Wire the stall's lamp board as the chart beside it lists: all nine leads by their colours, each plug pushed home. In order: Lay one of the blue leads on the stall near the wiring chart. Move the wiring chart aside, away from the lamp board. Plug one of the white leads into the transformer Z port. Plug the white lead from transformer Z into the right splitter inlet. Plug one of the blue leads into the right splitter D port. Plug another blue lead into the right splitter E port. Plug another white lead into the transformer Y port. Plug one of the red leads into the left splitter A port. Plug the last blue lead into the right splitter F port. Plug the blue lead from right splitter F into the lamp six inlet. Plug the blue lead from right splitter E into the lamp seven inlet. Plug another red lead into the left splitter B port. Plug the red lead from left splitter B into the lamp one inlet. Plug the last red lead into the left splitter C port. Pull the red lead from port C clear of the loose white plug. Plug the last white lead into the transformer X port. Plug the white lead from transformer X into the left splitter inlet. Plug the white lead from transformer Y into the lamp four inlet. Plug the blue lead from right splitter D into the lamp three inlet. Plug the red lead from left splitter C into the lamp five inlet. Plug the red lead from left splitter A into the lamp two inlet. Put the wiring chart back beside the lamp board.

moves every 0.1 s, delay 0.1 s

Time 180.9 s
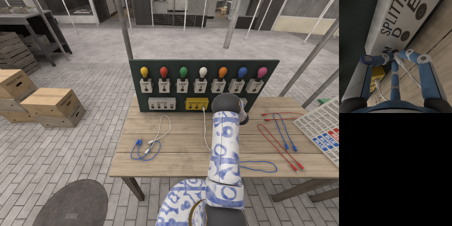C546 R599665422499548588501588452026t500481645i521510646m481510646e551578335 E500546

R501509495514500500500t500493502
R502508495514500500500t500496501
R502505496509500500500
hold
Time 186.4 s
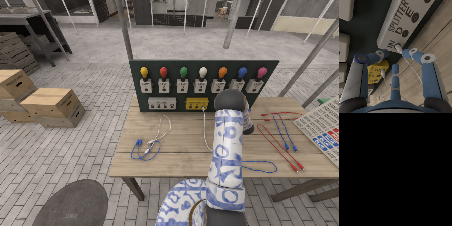C546 R599652405500540592500592460036t500474647i522513646m478513646e550567328 E500546

R500493491
hold
hold
R500499500
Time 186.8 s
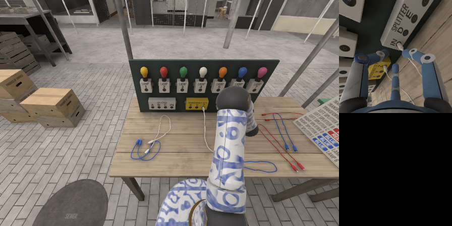C546 R599652404500540591500591460035t500475647i522513646m478513646e550565327 E500546

R502498501500502501500
R507496501500505503500
R514492501501510506500
R522487501502516510500e498493495
R528483499503522515500e495491494
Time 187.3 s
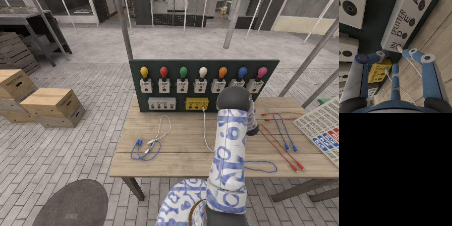C546 R605649405509540591486591462035t500475647i522513646m478513646e550564325 E500546

R534479497505528519500e493489492
R539476493507533523500e493487490
R542473487511538528500e492486488
R543472481515542533500e491485486
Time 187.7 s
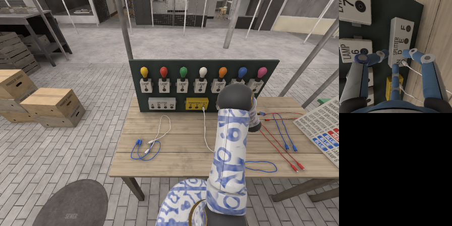C546 R619641403532538587451585481035t500475647i522513646m477513646e547558321 E500546

R541473474519545537500e491484485
R537475468524548541500e491483483
R530479463529551545500e491482482
R521487458532553548500e492483481
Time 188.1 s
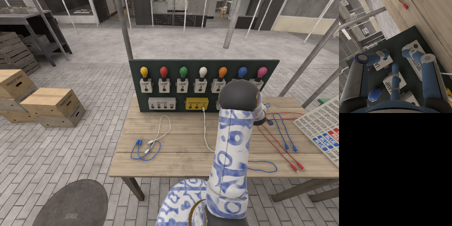C546 R636630391560541568421541545035t500475647i522513646m477513646e545551314 E500546

R512498451534556551500e494484480
R501514443534561555500
R489529436531566558500
R473538436527567560500t500499500e507491485
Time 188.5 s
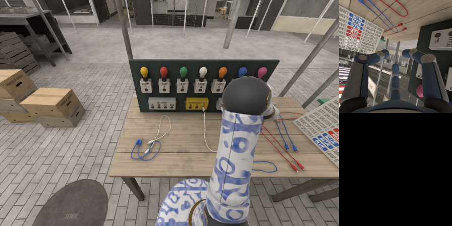C546 R640632368565565539483462591035t500475647i522513646m477513646e544545306 E500546

R457537444522566560500e511492486
R445527457518562559500e512494486
R438512474516558558500e512495487
R436496489514554557500e511495487
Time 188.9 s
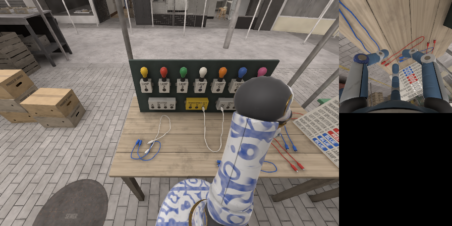C546 R620647347521595524586470541036t500474647i522513646m477513646e548542299 E500546

R440482500512548555500e511495489
R448470507511541552500e510496490
R457461511509533548500e509497491
R466457511508527544500e508498491
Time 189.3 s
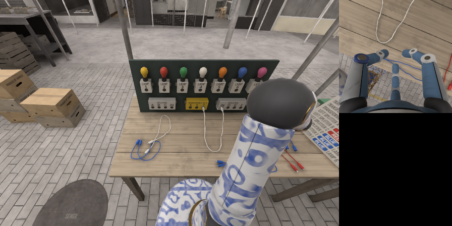C546 R595638348472586543589540479036t500474647i522513646m477513646e551539293 E500546

R474457509508521539500e507499493
R481459507507516534500
R487464505506511527500
R492472503505507520500
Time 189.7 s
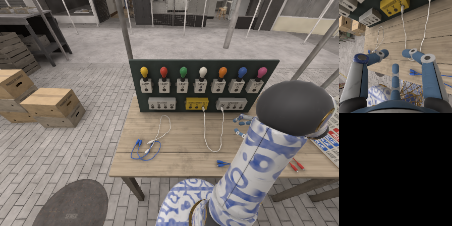C546 R584619352448557563546581464036t500474647i522513646m477513646e553538290 E500546

R495482501503504513500
R498491501502502507500
R499497501
hold
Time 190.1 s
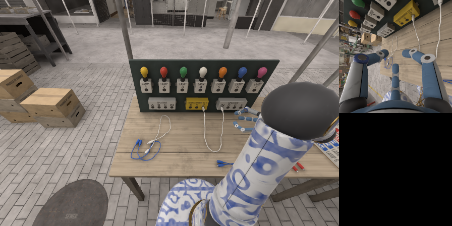C546 R583613353444549567534587465036t500474647i522513646m477513646e554538289 E500546

hold
R500501499499499500500
R500508499497498500500
R501519497494495499500e508506511
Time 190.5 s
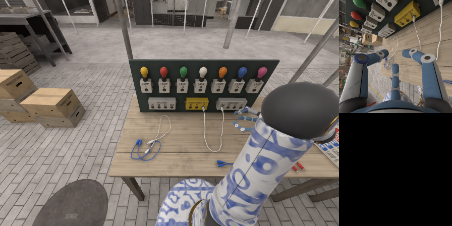C546 R583614353444549566535587465036t500474647i522513646m477513646e554539290 E500546

R502532495491491498500e516511515
R504544490488488498500e525515518
R505553485486485498500e533520520
R507558480486482500500e541525518
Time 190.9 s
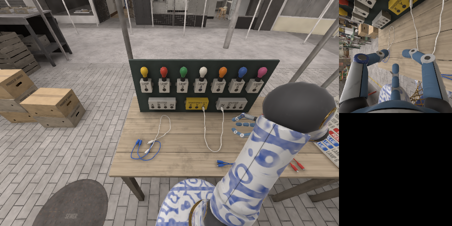C546 R583629349437559550542581458036t500474647i522513646m477513646e564545298 E500546

R508560476488480502500e549531512
R509558475492479503500e554535504
R510554476497480503500e556537495
R511548479502482504500e555538486
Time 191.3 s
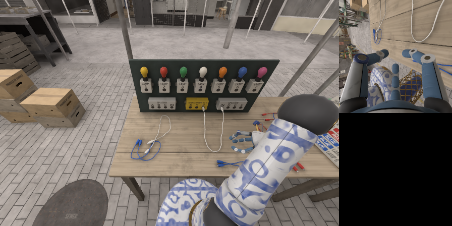C546 R586654339424562521551576460036t500474647i522513646m477513646e586559300 E500546

R513541483506484504500e551538479
R514533488509487502500e545536473
R514525493511491501500e537531470
R514518496511494500500e528526472
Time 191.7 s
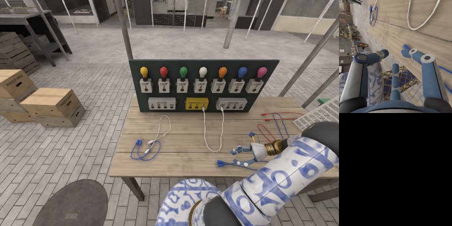C546 R592670332418557509554581479036t500474647i522513646m477513646e606575290 E500546

R512513499510496499500e520520477
R508508500507498499500e512513484
R504503500
hold
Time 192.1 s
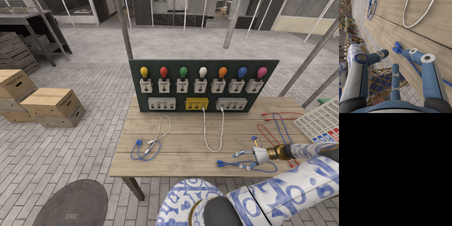C546 R596675331418556511555583492036t500474647i522513646m477513646e611581283 E500546

hold
R498501500500501500500
R486506501500504500500
R472513502500508500500
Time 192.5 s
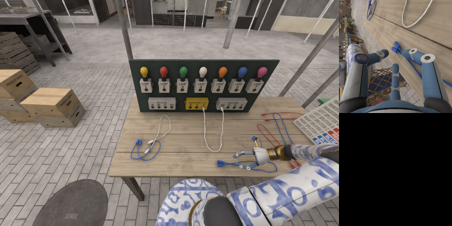C546 R594676332418556513555583491036t500474647i522513646m477513646e611580283 E500546

R465516503500510500500
R467515503500510500500
R480509501500507500500
R492503500
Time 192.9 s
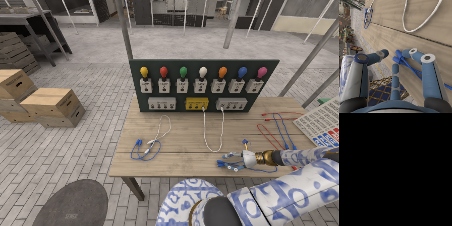C546 R582682333420556523554583484036t500474647i522513646m477513646e611579281 E500546

hold
hold
R499502488500498500500
R497504478500497500500
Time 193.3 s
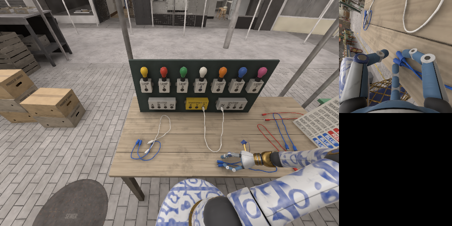C546 R581683330420556522554583485036t500474647i522513646m477513646e611578280 E500546

R497508482
R498511494
R496510501
R492505503i500502501
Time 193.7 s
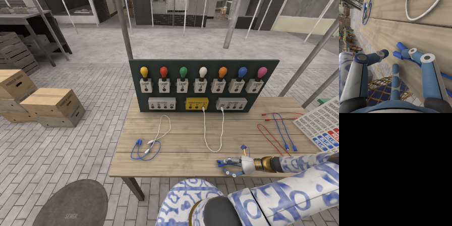C546 R580686327420556522554583486034t500474647i521509645m477513646e612580279 E500546

R487502505
R483501508i502506503e499500503
R478501511i503507503e499500505
R474501512i504508503
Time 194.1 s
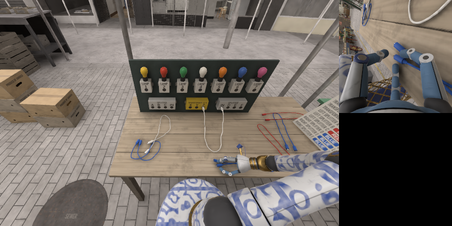C546 R574687330420556522554583486033t500474647i519508645m477513646e612580281 E500546

R471501513i505509504
R473499512i506510504
R485492507i506511504
R501486502i507512504
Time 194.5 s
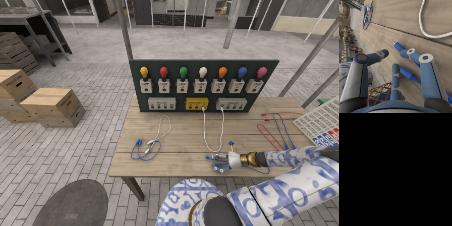C546 R565685334420556522554583486035t500474647i521513647m477513646e610578283 E500546

R524483500
R544484501i500499499
R554485502i498494498
R552486502i497494498
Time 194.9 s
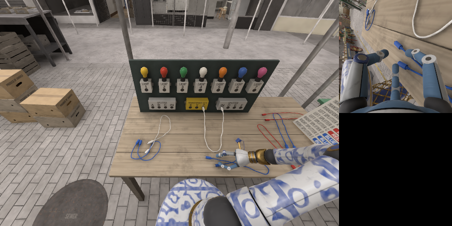C546 R580679334420556522554583485039t500474647i524517648m477513646e609576282 E500546

R533491501i498496499e504505496
R512497501
hold
hold
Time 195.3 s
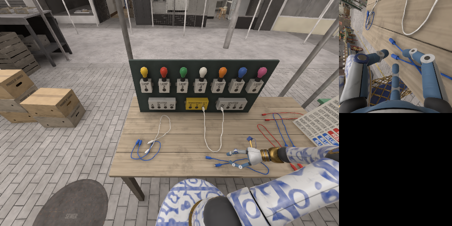C546 R588677334420556522554583485036t500474647i523513647m477513646e611577281 E500546

hold
hold
R485504503500499500500
R471508507500497500500
R464510509500496500500
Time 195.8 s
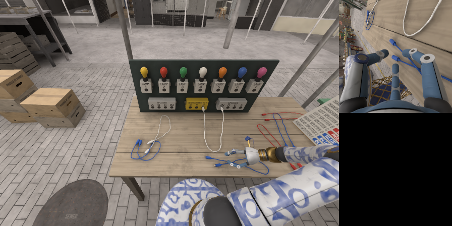C546 R583678336419556520554583487036t500474647i523513647m477513646e610577283 E500546

R464510508500496500500
R464510508500496499500
R466509508500497499500
R478505505500498500500
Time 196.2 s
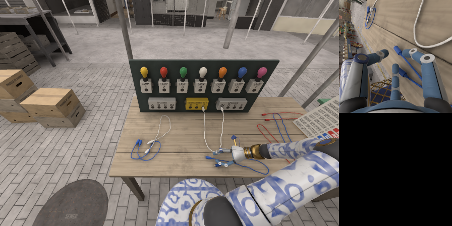C546 R566683339419556515555583490036t500474647i523513647m477513646e608578289 E500546

hold
hold
hold
R498503488500501500500
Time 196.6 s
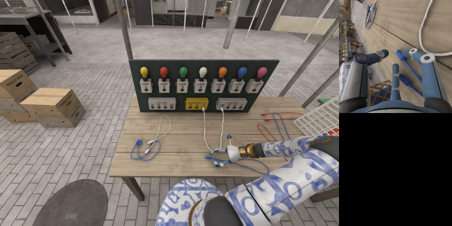C546 R566683340418556515555583490036t500474647i523513647m477513646e608579290 E500546

R496506478e505498485
R496509481500501500500e506504488
R498511493
R496509500
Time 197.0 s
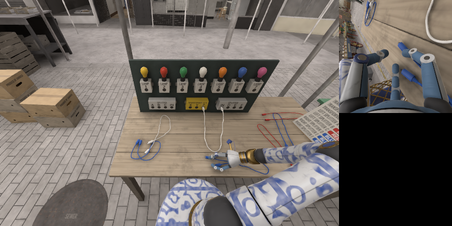C546 R565686333419556516555583489034t500474647i521508645m477513646e610580286 E500546

R491506502
R486503504i502506502
R482502507i503507502
R478500509i503507502
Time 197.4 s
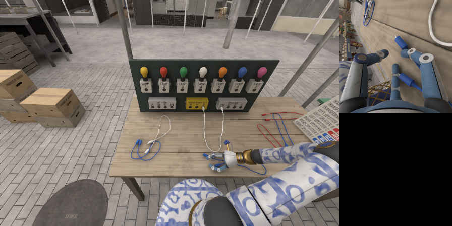C546 R560687335419556516555583489034t500474647i520510646m477513646e610581288 E500546

R474500510
R471500510i504507502
R473499509
R485492506i505506502
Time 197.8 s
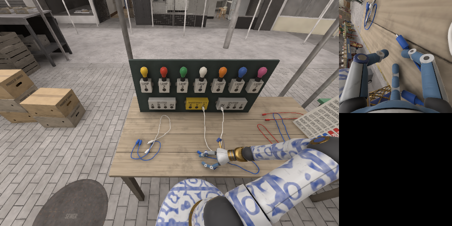C546 R549687339419556516555583489035t500474647i521513646m477513646e608581292 E500546

R501485502
R525483503
R544484505i499498500
R554485506i498496499e502497492
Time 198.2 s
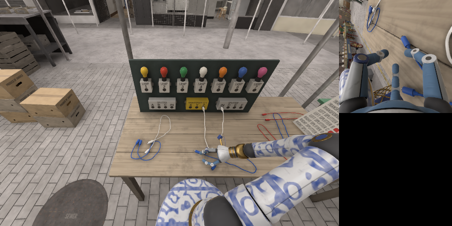C546 R560680340419556516555583489039t500474647i525516648m477513646e606576290 E500546

R552486506i497496499e504501492
R533491504
R513497502
hold
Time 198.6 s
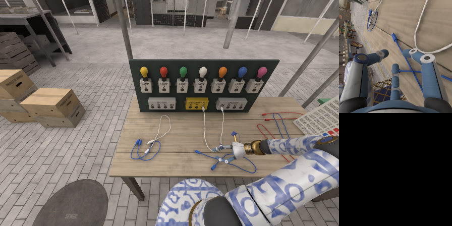C546 R572677342419556516555583489036t500474647i522513647m477513646e607576288 E500546

hold
R486504504500505500500
R472507508500509500500
R465508510500510500500
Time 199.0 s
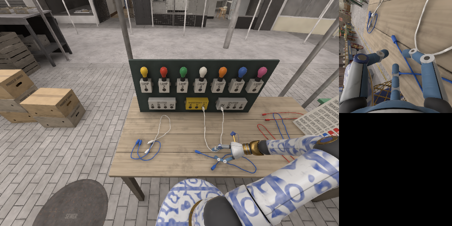C546 R564679344420556522554583485036t500474647i522513647m477513646e607576288 E500546

R466509510500511500500
R466509510500511500500
R468508509500510499500
R479505505500507499500
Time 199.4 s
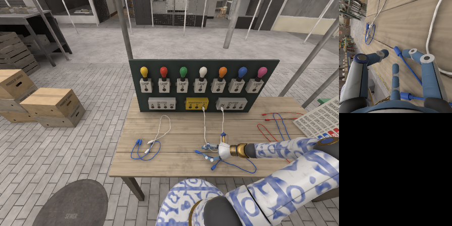C546 R551683348424556533551583478036t500474647i522513647m477513646e608578288 E500546

R492501502
hold
hold
R494507501500501500500
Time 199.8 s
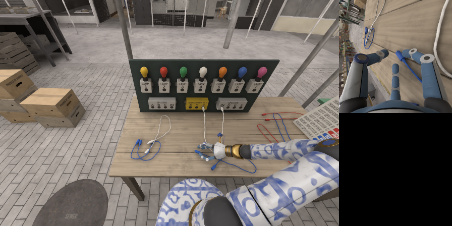C546 R550683349425556534551583477036t500474647i522513647m477513646e609578287 E500546

R489514501500503500500
R491515501
R497513500
R500512500
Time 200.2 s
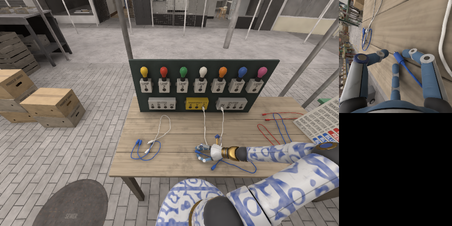C546 R547688349425556536550583476035t500474647i522511646m478512646e612584288 E500546

R500512500
Rt500505500i496502501m504502501
R498507501i495505502
Rt500505500i494506502m505506502
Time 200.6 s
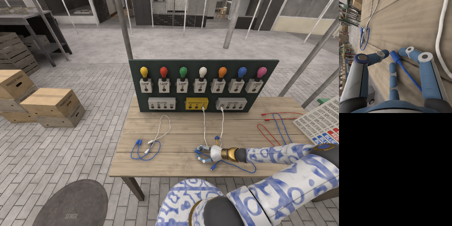C545 R548690349426556536551583475028t500477647i521503645m478503645e612585288 E500546

Rt500505500i493506501m505506502
Rt500505500i493505501m506506502
Rt500505500i493505501m506505501
Rt500505500i493505501m507505501
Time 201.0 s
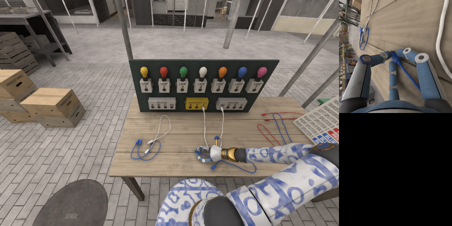C545 R548690349426557536551583475018t500483647i516501646m482501646e612586289 E500546

Rt500501500i493505501m507505501
Rt500499500i497507501m507505501
Rt500502499i496506500m503506500
Rt500507498i492503498m507504498
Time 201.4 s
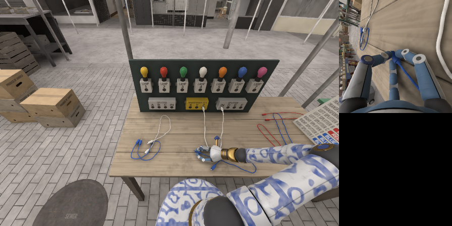C545 R547690349426556536551583476014t500483647i514500646m485500646e612586288 E500546

hold
R499499501t500506498i492503498
R499492501e500495496
R499480500i493501497m507501498e496484493
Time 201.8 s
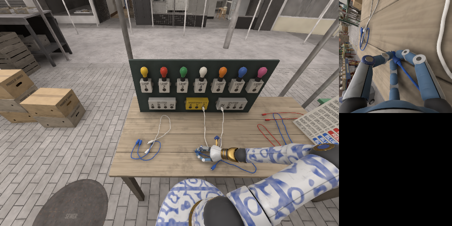C546 R547689349426556536551583475011t500487646i513503647m485504646e612585287 E500546

R500468499i493499497
R500461500t500501499
R500459500
R500459500m507498497
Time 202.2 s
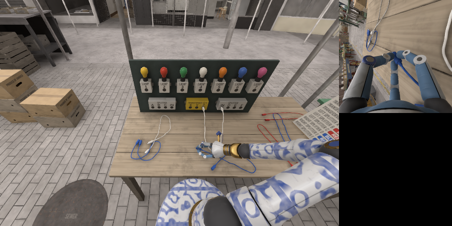C546 R547675349426557536551582475011t500488645i513504647m485505647e606571284 E500546

R500459500
R499468500
R500484500
hold
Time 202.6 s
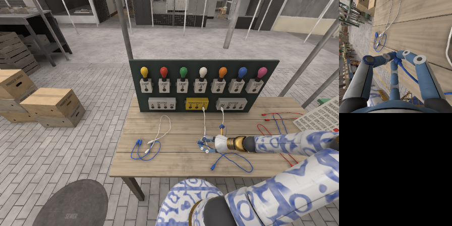C546 R547662349426557536551582475011t500488645i513504647m485504647e599560280 E500546

Ri492498496
R500500500m508498496
R501500502500500501500
R508501511498505502500
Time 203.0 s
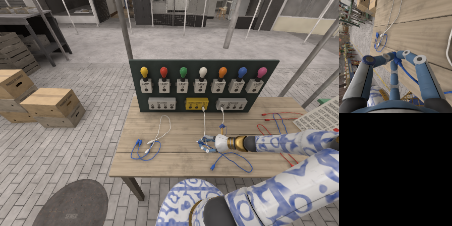C546 R547662349425556536550583475011t500488645i513504646m486504646e599561280 E500546

R522502527495512504500
R537504544491521507500
R551507559488528510500
R564508568487534513500
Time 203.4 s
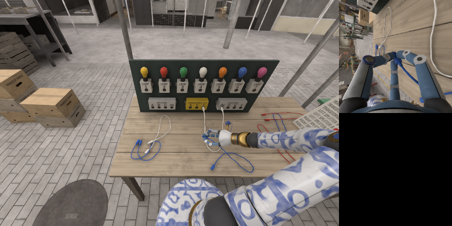C546 R562664366432554549533583454011t500488645i513503646m486504646e601566286 E500546

R573508572487538516500
R576507570488539518500
R574505565490537519500e503528527
R567503557493533518500e499526526
